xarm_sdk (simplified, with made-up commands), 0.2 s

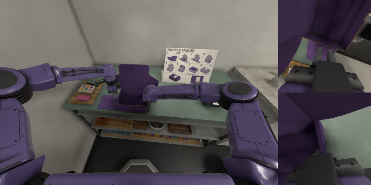R 552 -75 871, 39 -2 -92, -7 -100 0, 13. L 550 167 947, 1 0 -100, -99 -12 -1, 22. Base. Head 0 49. Camera 127 -2 1456, 66 0 -75, 0 -100 0
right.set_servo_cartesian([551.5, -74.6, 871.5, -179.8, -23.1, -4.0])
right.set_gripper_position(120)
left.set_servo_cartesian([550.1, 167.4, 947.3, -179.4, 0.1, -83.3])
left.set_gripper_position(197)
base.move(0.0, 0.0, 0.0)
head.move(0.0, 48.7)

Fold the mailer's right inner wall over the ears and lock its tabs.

right.set_servo_cartesian([553.6, -73.3, 864.1, -180.2, -25.1, -4.3])
right.set_gripper_position(60)
left.set_servo_cartesian([554.3, 216.4, 952.2, -179.9, 0.2, -60.8])
left.set_gripper_position(71)
base.move(-0.1, 0.0, 0.0)
